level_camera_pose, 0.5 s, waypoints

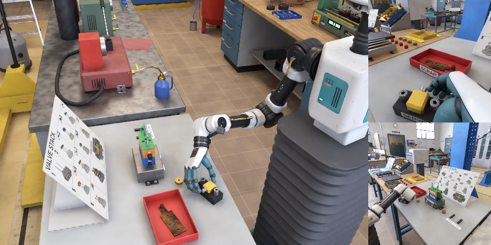R 95 871 845, 36 78 -51, -74 -10 -67, 67, tips 15 6 124, 21 87 126, 4 88 126, -12 88 122, -28 90 109. Base. Camera 1725, 1 58 82, 100 -2 0
R524718461536578449426490433067t500500500i500500500m500500500r500500500l500500500 B500500500

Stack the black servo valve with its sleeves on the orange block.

R525720460536578449426490433067
